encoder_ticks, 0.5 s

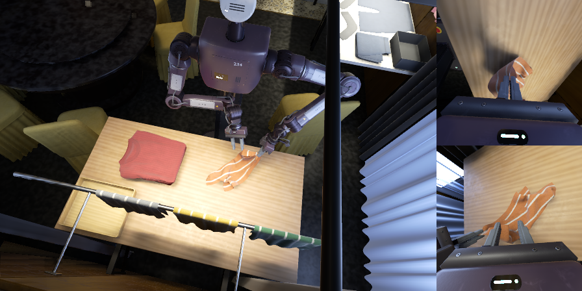R joints 16 12 -94 109 63 -70 -140, 300 113 1013, 52 28 -81, -3 -94 -35, 36. L joints -4 86 -54 128 -14 -22 7, 293 239 970, 31 -31 -90, 94 -1 33, 3. Torso joints 939. Base. Camera 942 78 2265, -45 -5 -89, -20 98 4
2235,2189,975,3289,2766,1250,455,36,2008,3026,1435,3500,1887,1796,2126,3,939,0,0,2048

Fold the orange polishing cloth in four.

2115,2208,1119,3292,2670,1316,609,36,2003,3016,1428,3437,1843,1852,2136,6,940,0,0,2048
